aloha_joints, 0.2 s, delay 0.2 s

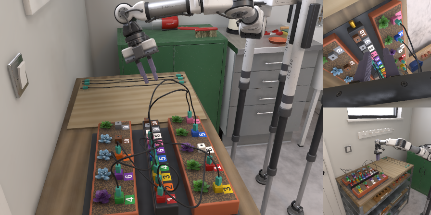R joints -48 117 106 80 77 103 88, 773 178 214, -21 41 -89, -87 33 36, 24. Torso joints 678. Base. Camera 1076 1047 609, -32 -81 -48, -93 37 -1
[-0.829, 2.035, 1.842, 1.391, 1.342, 1.798, 1.541, 0.22, 0.678, 0.000, 0.000, 0.000]

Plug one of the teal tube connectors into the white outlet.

[-0.833, 2.005, 1.768, 1.527, 1.202, 1.851, 1.632, 0.22, 0.679, 0.000, 0.000, 0.000]
